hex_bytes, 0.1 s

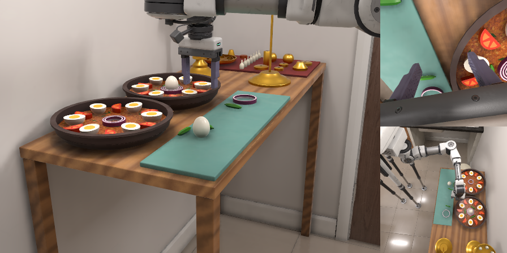R 22 315 1208, -1 100 0, -84 0 54, 77. Base. Camera 411, -1 35 94, 100 2 0

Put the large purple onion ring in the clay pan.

6E17777FF8008008004BB800800800
